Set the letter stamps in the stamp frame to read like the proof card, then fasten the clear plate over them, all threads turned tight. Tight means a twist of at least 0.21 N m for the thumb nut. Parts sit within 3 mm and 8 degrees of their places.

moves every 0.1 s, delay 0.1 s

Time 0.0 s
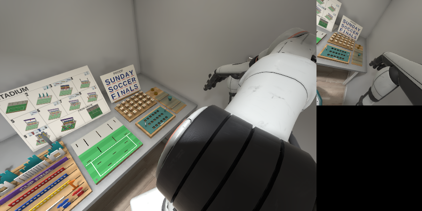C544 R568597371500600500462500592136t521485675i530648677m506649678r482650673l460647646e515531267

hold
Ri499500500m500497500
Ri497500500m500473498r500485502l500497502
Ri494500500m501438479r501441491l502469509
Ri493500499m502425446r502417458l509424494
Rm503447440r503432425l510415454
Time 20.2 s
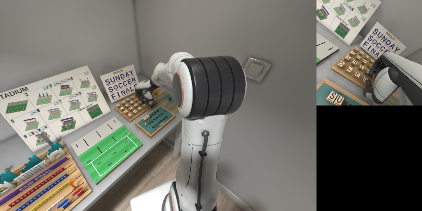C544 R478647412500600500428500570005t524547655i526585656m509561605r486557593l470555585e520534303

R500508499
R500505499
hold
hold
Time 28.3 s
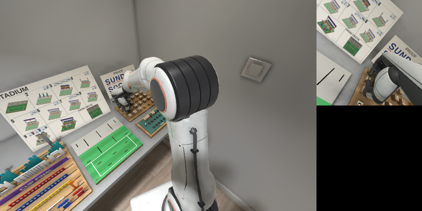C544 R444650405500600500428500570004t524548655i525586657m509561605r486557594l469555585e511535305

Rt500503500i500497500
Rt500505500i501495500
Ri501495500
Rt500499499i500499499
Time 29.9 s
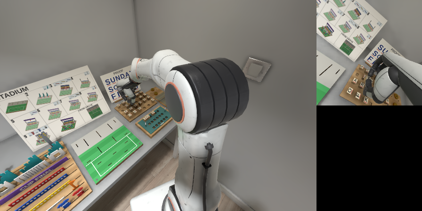C544 R461634405500600500429500571001t524550655i526583657m509562591r486558581l469559573e519532294

R556497499
R556500498
R556502498499501499500m500501499r499502499
R555505499
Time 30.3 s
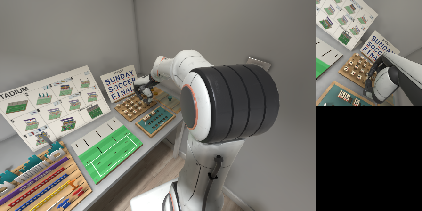C544 R484633404499600500430499571002t524550655i526583657m509564589r486560580l469559572e523531289

R552509499499501499500
R538513499
R522516498500501499500
R510512499
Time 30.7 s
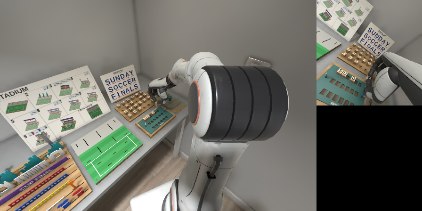C544 R500637404499600500431499572003t524550655i526583657m509564589r485561579l469560572e525531289

hold
hold
hold
hold
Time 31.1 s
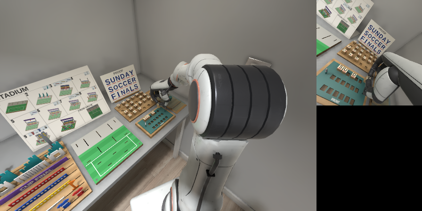C544 R501639404500600500431500572003t524550655i526583657m509564589r485561579l469560572e525531290

hold
R499500499
hold
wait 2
R498503497
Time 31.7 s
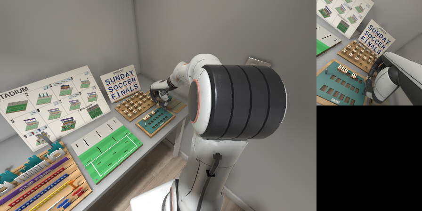C544 R501640404500600500431500572003t524550655i526583657m509564589r485561579l469560572e525531290

R495507494
R496511495
R498511497
R500509499
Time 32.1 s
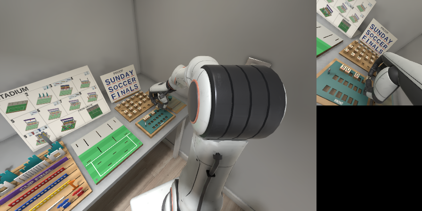C544 R499644403500600500431500572003t524550655i526583657m509564589r485561579l469560572e525531291

R500506499
R500504499
R500503500
hold
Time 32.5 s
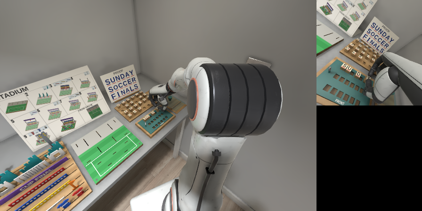C544 R499646402500600500431500572003t524550655i526583657m509564589r485561579l469560572e525531292

hold
hold
R500503499
R501506499
R501505499
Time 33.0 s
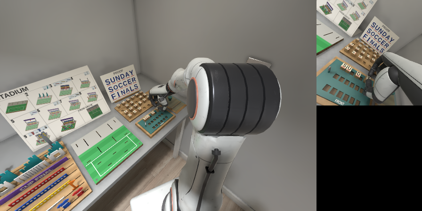C544 R499647402500600500431500572003t524550655i526583657m509564589r485561579l469560572e525531293

R501502500t501505498i500495497
R500501500t500502499i500498499
Rt500499500i500501500
Rt500499500i500502500
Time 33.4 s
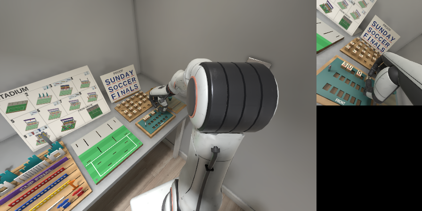C544 R499649403500600500431500572003t524549655i525583657m509564589r485561579l469560572e525531293

Rt500498500i500503500
Rm500498506r500498505l501498504
R500498499m500497510l500498504
R500490499m500497511r501496506l501497508
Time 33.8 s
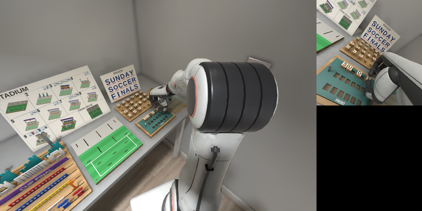C544 R499649403500600500431500572005t524548655i526586657m509563593r485559582l469558575e525531293

R499481501500499500500m499500509r500498507l500499505
R490476512m499501506r500499506l501500504
R480479523499499500500m500500503r500501505l501500502
R473487532499499500500m500500502r500500503l501500502
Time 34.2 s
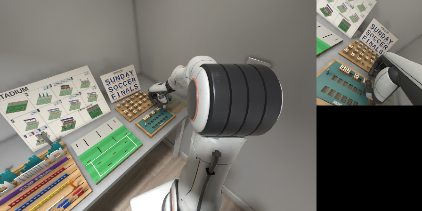C544 R496641406500600500430500572005t524547655i526586657m509562604r486557590l469557581e524532294

R469496536500499500500r500500503l500500502
R468502536501499500500l500500502
R470505533501499501500
R479509524501499501500l501499501
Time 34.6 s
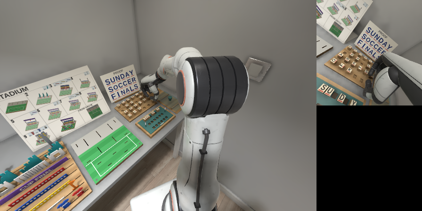C544 R483640421501600499429502570005t524547655i526586657m509561605r486557594l469556584e521536309

R489511513
R495508505
R499502501502500501500
hold
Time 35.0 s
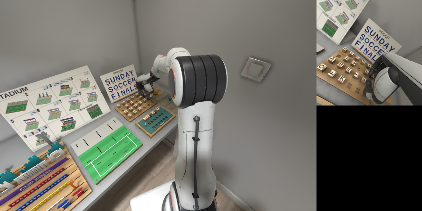C544 R478643427501600499428501570005t524547655i526586657m509561605r486557594l470556584e519538313

hold
R499505497
R497511495
R497513495
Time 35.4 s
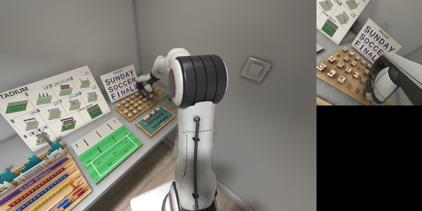C544 R478645426500600499428500570005t524547655i526586657m509561605r486557594l470556584e519538314

R499511497
R500508499
R500505499
hold
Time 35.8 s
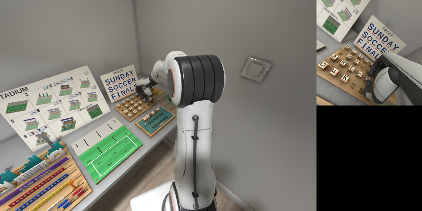C544 R477650426500600500428500570005t524547655i526586657m509561605r486557594l470556584e519539315

hold
hold
Rt500505500i500495500
hold
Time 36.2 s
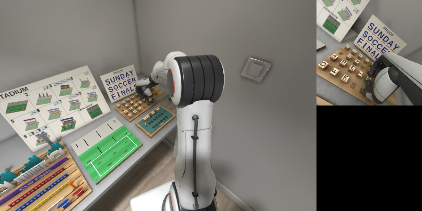C544 R477650425500600500428500570005t524548655i526586657m509561605r486557594l470556584e519539315

Ri500495500
Rt500500499i500498499
Rt501503498i501496498m500500498r500500498l500500499
Rt501505497i501495497m500500495r500500496l501500496
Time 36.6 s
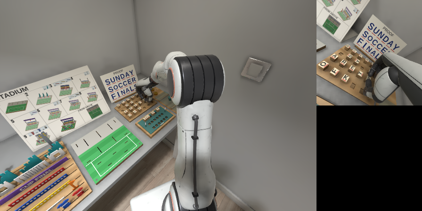C544 R477650425500600500428500570001t524549655i526583657m509561605r486557594l470555584e519539315

R501499499t501506497i501494497r500500496l501501496
R501497499t501507497m500500495r500500496l501501496
R501492499m500500496r500500496l501501496
R500484499m500500496r500501496
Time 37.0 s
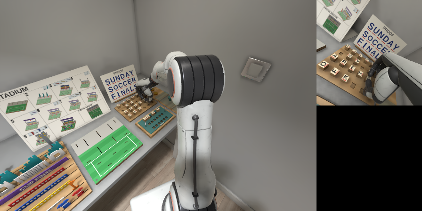C544 R477649425500600500428500570001t525549655i526582657m509562599r486557589l470557579e519539314

R501476494m500500496r500501496l500501497
R503467485m500500496r500501496l500501497
R506468474m500500496r500501496l500501497
R508477463500501500500m500501496r499501497l500501497
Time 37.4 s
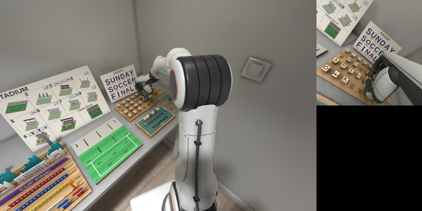C544 R478638421500600500429500570001t525549655i526582657m509562593r486558583l470558575e520534304

R509487455
R509493452m500502498r499502498l500501498
R509498451499501500500
R510501451
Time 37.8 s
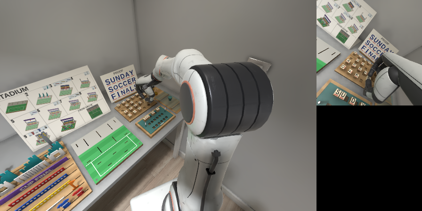C544 R482633402500600501430499571002t525549655i526582657m509563590r486559580l469559572e523530284

R510505452r500502499
R509509454
R507513464498500499500
R504516478498501500500
